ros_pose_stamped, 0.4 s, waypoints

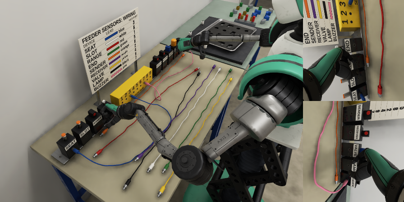R 592 -406 92, 43 -56 -71, 78 63 -2, 13, tips 15 27 124, 15 67 126, 6 43 74, -10 40 67, -21 39 60. L 594 333 82, 45 55 -70, -74 67 5, 13, tips 15 -27 124, 15 -67 125, 6 -43 74, -10 -40 66, -21 -39 60. Base. Camera 55 764 840, 40 -61 -69, -84 -55 -1
right_pose: {position: {x: 0.5920, y: -0.4060, z: 0.0921}, orientation: {x: 0.395, y: 0.835, z: -0.173, w: 0.342}}
right_gripper: {position: 0.0128}
right_thumb: {thumb_x: 0.0152, thumb_y: 0.0273, thumb_z: 0.1241}
right_index: {index_x: 0.0153, index_y: 0.0671, index_z: 0.1256}
right_middle: {middle_x: 0.0060, middle_y: 0.0431, middle_z: 0.0740}
right_ring: {ring_x: -0.0097, ring_y: 0.0399, ring_z: 0.0666}
right_little: {little_x: -0.0210, little_y: 0.0388, little_z: 0.0599}
left_pose: {position: {x: 0.5941, y: 0.3328, z: 0.0818}, orientation: {x: -0.364, y: 0.847, z: 0.180, w: 0.344}}
left_gripper: {position: 0.0131}
left_thumb: {thumb_x: 0.0154, thumb_y: -0.0270, thumb_z: 0.1244}
left_index: {index_x: 0.0151, index_y: -0.0671, index_z: 0.1253}
left_middle: {middle_x: 0.0063, middle_y: -0.0431, middle_z: 0.0743}
left_ring: {ring_x: -0.0096, ring_y: -0.0399, ring_z: 0.0659}
left_little: {little_x: -0.0213, little_y: -0.0386, little_z: 0.0599}
base: {forward: 0.0000, left: 0.0000, turn_left: 0.000}

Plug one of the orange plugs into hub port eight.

right_pose: {position: {x: 0.5935, y: -0.4577, z: 0.0525}, orientation: {x: 0.462, y: 0.800, z: -0.193, w: 0.330}}
right_gripper: {position: 0.0132}
right_thumb: {thumb_x: 0.0153, thumb_y: 0.0272, thumb_z: 0.1241}
right_index: {index_x: 0.0153, index_y: 0.0669, index_z: 0.1256}
right_middle: {middle_x: 0.0059, middle_y: 0.0433, middle_z: 0.0743}
right_ring: {ring_x: -0.0098, ring_y: 0.0398, ring_z: 0.0664}
right_little: {little_x: -0.0208, little_y: 0.0387, little_z: 0.0600}
left_pose: {position: {x: 0.5951, y: 0.3235, z: 0.0469}, orientation: {x: -0.420, y: 0.825, z: 0.172, w: 0.338}}
left_gripper: {position: 0.0128}
left_thumb: {thumb_x: 0.0153, thumb_y: -0.0271, thumb_z: 0.1244}
left_index: {index_x: 0.0157, index_y: -0.0662, index_z: 0.1252}
left_middle: {middle_x: 0.0061, middle_y: -0.0432, middle_z: 0.0746}
left_ring: {ring_x: -0.0097, ring_y: -0.0399, ring_z: 0.0659}
left_little: {little_x: -0.0211, little_y: -0.0386, little_z: 0.0600}
base: {forward: -0.0001, left: -0.0001, turn_left: 0.000}
